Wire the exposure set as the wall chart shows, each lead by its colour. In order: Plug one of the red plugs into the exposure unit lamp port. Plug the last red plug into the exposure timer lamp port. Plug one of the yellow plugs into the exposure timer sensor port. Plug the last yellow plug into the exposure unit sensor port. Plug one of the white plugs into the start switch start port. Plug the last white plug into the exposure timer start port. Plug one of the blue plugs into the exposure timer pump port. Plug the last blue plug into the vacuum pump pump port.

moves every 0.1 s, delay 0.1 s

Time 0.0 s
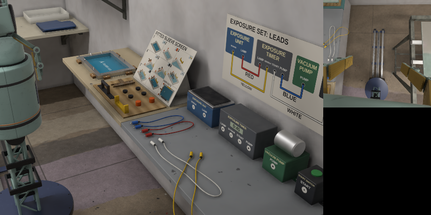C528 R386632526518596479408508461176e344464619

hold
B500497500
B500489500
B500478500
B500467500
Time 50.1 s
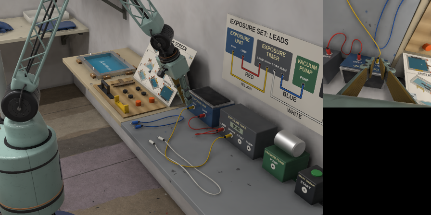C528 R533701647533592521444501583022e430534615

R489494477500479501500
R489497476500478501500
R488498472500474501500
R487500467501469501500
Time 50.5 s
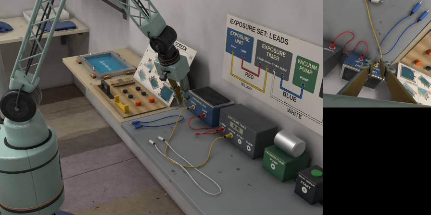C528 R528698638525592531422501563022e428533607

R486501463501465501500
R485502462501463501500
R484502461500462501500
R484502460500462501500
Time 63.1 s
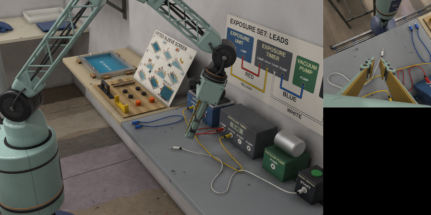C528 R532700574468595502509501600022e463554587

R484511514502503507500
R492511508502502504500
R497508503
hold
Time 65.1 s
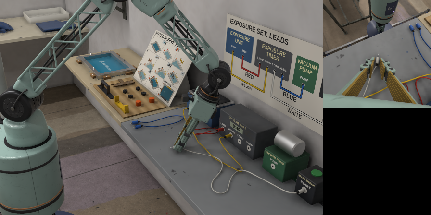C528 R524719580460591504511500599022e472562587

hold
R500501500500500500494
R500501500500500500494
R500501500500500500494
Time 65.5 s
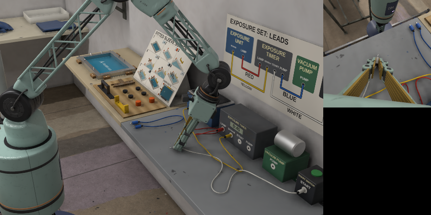C528 R524719580460592504511500599011e472562587

hold
R500500500
R500495500
R500488500
R501478500500502500500
R503473499500505500500
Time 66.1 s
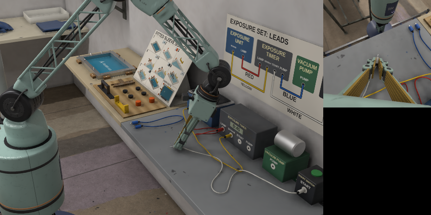C528 R524717580460592504511500599010e471561588

R508473498500512500500
R513478496500520501500
R519484494501529501500
R522488493502535501500
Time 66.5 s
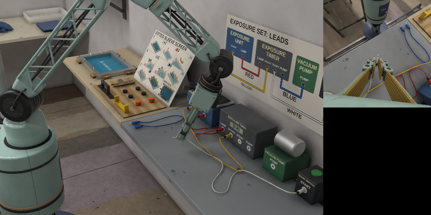C528 R527706579462592510527501596010e466557586

R524493493502539500500
R524497493501540499500
R525500493501540499500
R525500493501541499500
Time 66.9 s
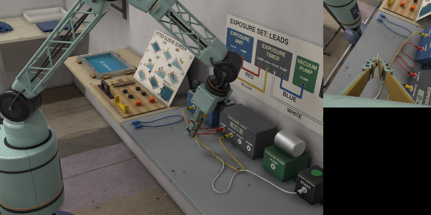C528 R537702576472591529573501568010e466559576

R524501494500541498500
R523500494500541498500
R524500495500541498500
R524500495500541498500
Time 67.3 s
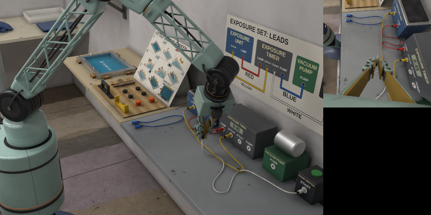C528 R547702574492591540599502516010e462557570

R524500496499541498500
R524500496498541498500
R524501497499540498500
R523502498499538498500
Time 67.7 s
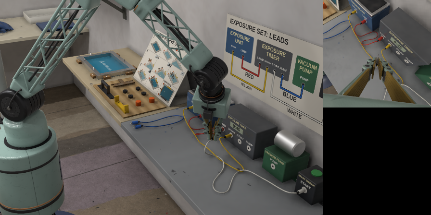C528 R557703572515591537591502458010e456552570

R521504499499533498500
R518504500498528499500
R516506500498522499500
R514510502499516499500
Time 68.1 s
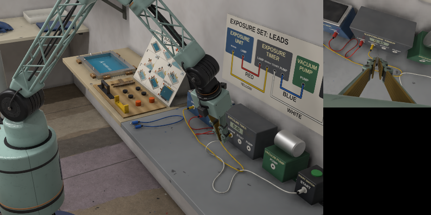C528 R566704571531591525561501420010e454550575

R513514503499509499500
R512515505
R510511506
R507506505
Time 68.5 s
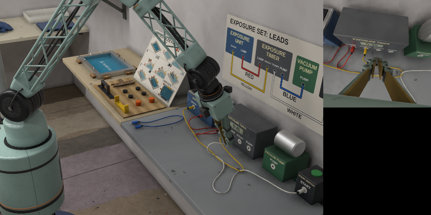C528 R571709573535592519548500412010e458552578

R504501502
hold
hold
hold
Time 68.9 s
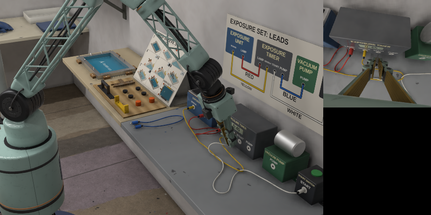C528 R574711574535592519548500412010e459553578

hold
R502500501
R503500502
R504500503
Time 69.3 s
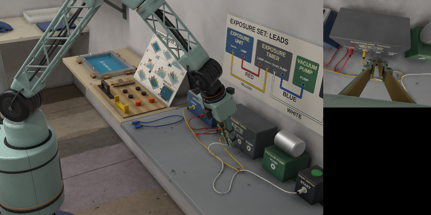C528 R574710574536591519548500412010e460553578

R505500503
R505500503
R505500502
hold
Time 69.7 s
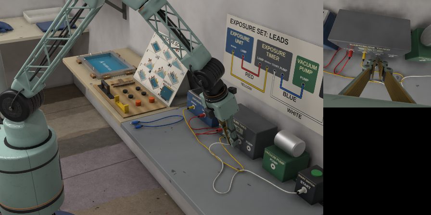C528 R576711575535592519548500412010e461554579

hold
hold
R505500503
R508500505
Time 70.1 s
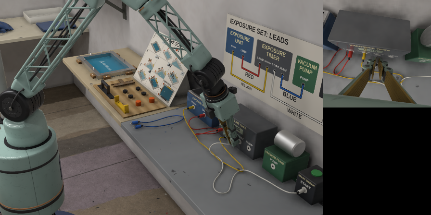C528 R576711575535591519548500412010e461554579

R510500506
R509500505
R508500504
hold
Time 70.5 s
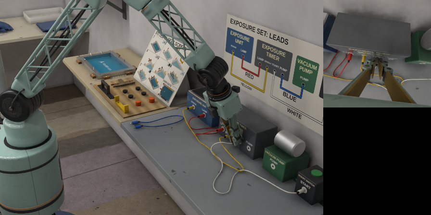C528 R579710576534592519548500412011e463555580

hold
R503500501
R501500500
R500500500
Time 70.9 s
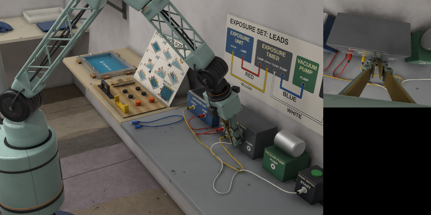C528 R579710577534592519548500412010e463555580

R499500499
R499500499
hold
hold
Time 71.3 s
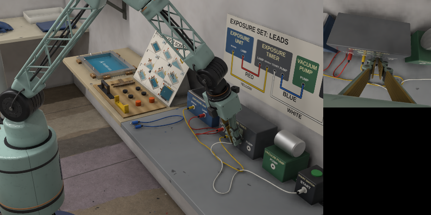C528 R578710576535592519548500412010e462555580

R499500500501500499514
hold
R499500500499500502500
hold
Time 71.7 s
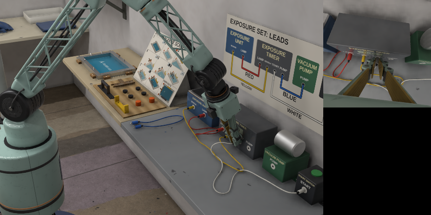C528 R578710576536591520548500412018e462555579

hold
hold
R500499500
R498494499
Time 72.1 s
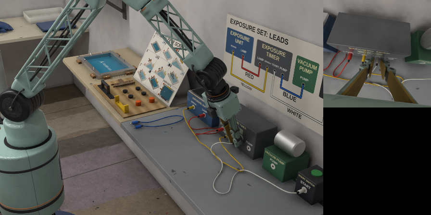C528 R578711576536591519548500412025e462555579

R496488498
R493482498500498500500
R490481499500495500500
R481482503500487500500
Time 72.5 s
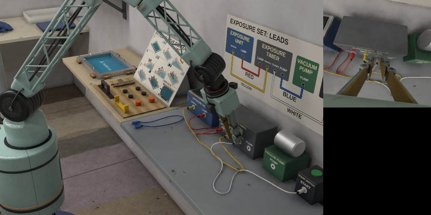C528 R576705576536591520550500413025e459552580

R472486508500478501500
R464489513500468501500
R460492517501462501500
R458496520501459502500
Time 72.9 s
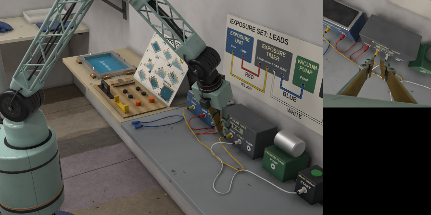C528 R563699580527592530577498437025e452548579

R458497521501459502500
R459500522501458502500
R459500522501458503500
R459501523501458503500
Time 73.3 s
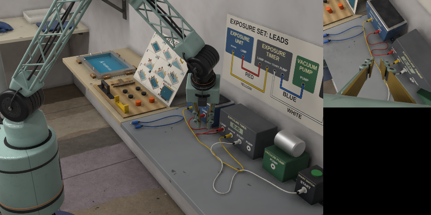C528 R546698589506592539600497491025e451547579

R458501523501458503500
R458501523500458503500
R459500524500458503500
R458500525500458503500
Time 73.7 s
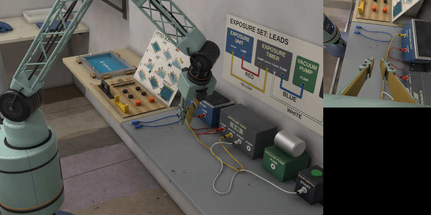C528 R528698599482592535587498550025e452547585

R458500525500458503500
R457501526500458503500
R457501526499459502500
R457502525499459502500
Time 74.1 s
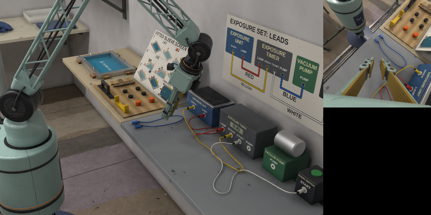C528 R510699610465592518543499590025e451545597

R457503526499459502500
R461505523500463502500
R465505520500468502500
R472508516500475501500
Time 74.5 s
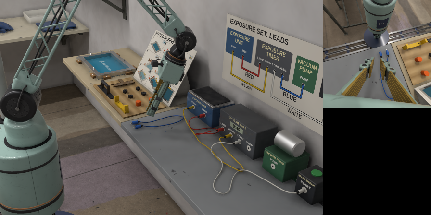C528 R493700620461592495487500599025e443541611

R479510513500481501500
R487509507500488501500
R494508503501495501500
R498505501501499501500
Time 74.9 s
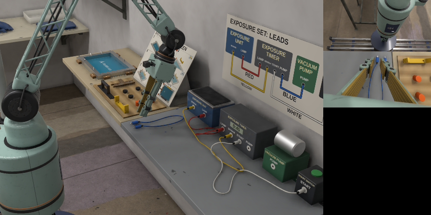C528 R485704624463592484463501593025e439539620

hold
hold
hold
R499506500
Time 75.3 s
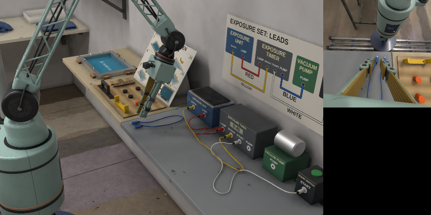C528 R485705624462591485463500593025e440540620

R497513499
R495521498500499500500
R494525498
R497524499
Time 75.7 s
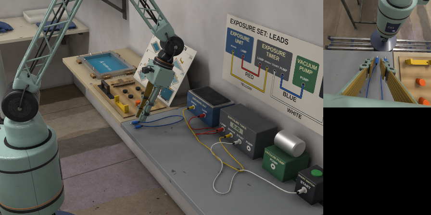C528 R483711624462591485462500593025e443541620

R499519499
R499513499
R500508500
hold
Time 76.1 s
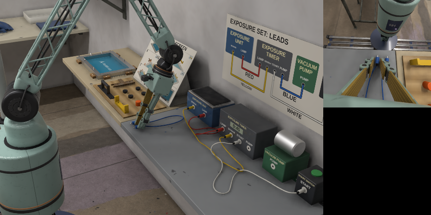C528 R483719624462591485462500593025e449545622

hold
R500501500500500500490
R500501500500500500490
R500501500500500500490
hold
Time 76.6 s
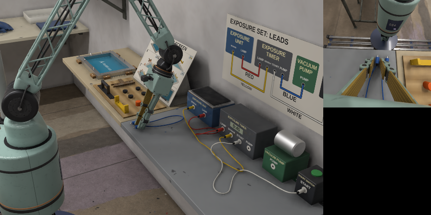C528 R483719624462591485462500593024e449545622

R501501500500500500485
hold
hold
hold
